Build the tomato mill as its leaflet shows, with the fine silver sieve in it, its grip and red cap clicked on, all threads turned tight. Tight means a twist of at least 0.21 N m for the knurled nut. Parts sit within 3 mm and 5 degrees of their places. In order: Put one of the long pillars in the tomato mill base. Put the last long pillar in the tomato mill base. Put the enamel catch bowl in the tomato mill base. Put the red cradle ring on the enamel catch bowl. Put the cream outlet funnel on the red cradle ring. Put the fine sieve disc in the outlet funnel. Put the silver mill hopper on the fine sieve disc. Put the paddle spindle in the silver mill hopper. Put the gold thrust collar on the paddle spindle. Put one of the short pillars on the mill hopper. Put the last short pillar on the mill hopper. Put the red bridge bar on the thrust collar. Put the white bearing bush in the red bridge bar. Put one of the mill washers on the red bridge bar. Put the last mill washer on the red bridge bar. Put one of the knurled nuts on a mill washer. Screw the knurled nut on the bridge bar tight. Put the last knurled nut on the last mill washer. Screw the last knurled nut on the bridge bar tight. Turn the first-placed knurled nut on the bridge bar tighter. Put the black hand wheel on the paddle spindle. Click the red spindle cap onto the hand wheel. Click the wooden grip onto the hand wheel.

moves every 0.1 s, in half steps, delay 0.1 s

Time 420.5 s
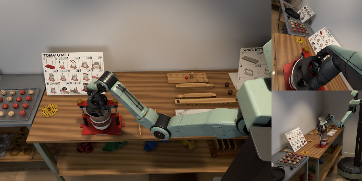C545 R441725458501600503438498578114t519490648i531622650m508624650r486551569e526717406

Rt500497499i500503500r501497508
Rr500499507
hold
Rr500500503
hold
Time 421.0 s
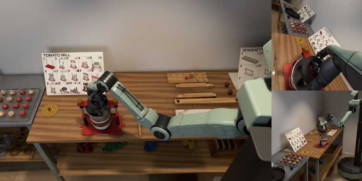C545 R441725458501600503438498578115t519487647i531625649m508625650r487548579e526717406

hold
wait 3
R500488500
R500468500
R500456500
R502456501
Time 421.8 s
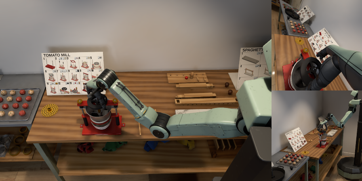C545 R441719458501600503438498578115t519487647i531625649m508625650r487548579e525715407

R500468500
R500486500
hold
hold
hold
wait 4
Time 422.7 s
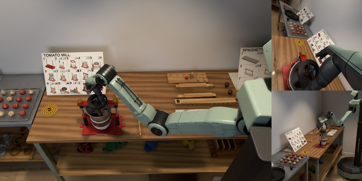C545 R441715458501600503438498578115t519487647i531625649m508625650r487548579e523712408

R509484506500502500500t500507501i500499500m500499500
R522472515t500510502i500495501m500495500
R549490535t500513501i500493500m500492500
R574516552t500512500i500493499m500489500
R586530560501502498500t500512500i500494498m500489500
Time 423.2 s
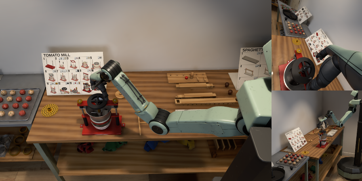C545 R451713465501600503438498579097t520500649i531615651m508618650r487548579e528715412

R587532563t500511500i500493499m500489500
R584530560499502497500t500511500i500492500m500489500
R584530560t500511500i500490500m500489500
R586532560501502498500t500511500i500489500m500489500
R587532561501504498500t500510500i500489500m500489500
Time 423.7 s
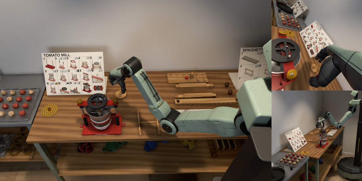C545 R475722482502600504440498580065t520517649i531602650m508600650r487548579e543726420

R586530560t500508500i500489500m500489500
R583530562t500508500i500489500m500489500
R584530560501502498500t500508500i500489500m500489500
R586530560t500508500i500489500m500490500
R586530560500502500500t500502500i500495500m500495500
